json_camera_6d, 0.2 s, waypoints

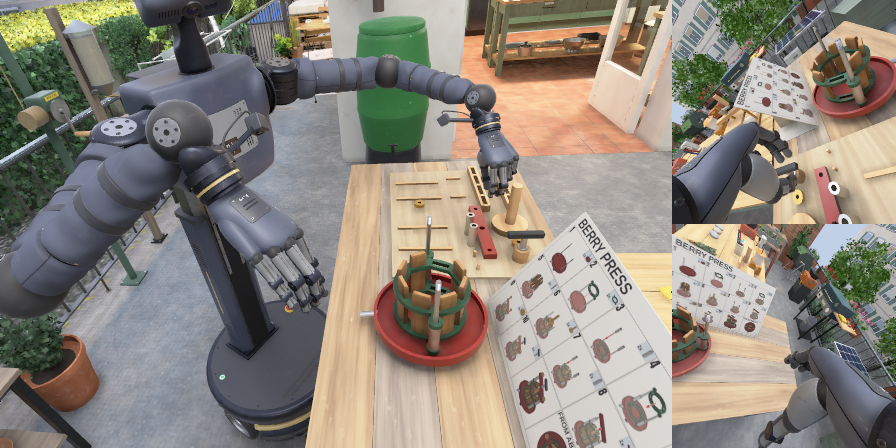R -69 70 521, 10 80 60, 81 28 -51, 96, tips 15 -12 123, 21 106 124, 4 106 125, -13 107 122, -28 104 102. L 387 -89 963, 16 83 53, -13 -51 85, 24, tips 15 -27 124, 24 -67 125, 6 -66 125, -10 -40 66, -22 -40 59. Base. Camera 745, -10 -80 -59
{"right": {"position": [-0.069, 0.070, 0.521], "rotation": [0.579, -0.532, 0.618, 0.809, 0.285, -0.514], "gripper": 0.096, "thumb": [0.015, -0.012, 0.123], "index": [0.021, 0.106, 0.124], "middle": [0.004, 0.106, 0.125], "ring": [-0.013, 0.107, 0.122], "little": [-0.028, 0.104, 0.102]}, "left": {"position": [0.387, -0.089, 0.963], "rotation": [-0.978, 0.209, -0.026, -0.133, -0.515, 0.847], "gripper": 0.024, "thumb": [0.015, -0.027, 0.124], "index": [0.024, -0.067, 0.125], "middle": [0.006, -0.066, 0.125], "ring": [-0.010, -0.040, 0.066], "little": [-0.022, -0.040, 0.059]}, "base": [0.000, 0.000, 0.000]}

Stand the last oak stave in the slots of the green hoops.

{"right": {"position": [-0.069, 0.070, 0.521], "rotation": [0.579, -0.532, 0.618, 0.809, 0.284, -0.514], "gripper": 0.096, "thumb": [0.015, -0.012, 0.123], "index": [0.021, 0.106, 0.124], "middle": [0.004, 0.106, 0.125], "ring": [-0.013, 0.107, 0.122], "little": [-0.028, 0.104, 0.102]}, "left": {"position": [0.414, -0.113, 0.996], "rotation": [-0.922, 0.321, -0.216, -0.353, -0.472, 0.808], "gripper": 0.024, "thumb": [0.015, -0.027, 0.124], "index": [0.024, -0.066, 0.125], "middle": [0.006, -0.066, 0.125], "ring": [-0.010, -0.040, 0.066], "little": [-0.021, -0.040, 0.059]}, "base": [0.000, 0.000, 0.000]}
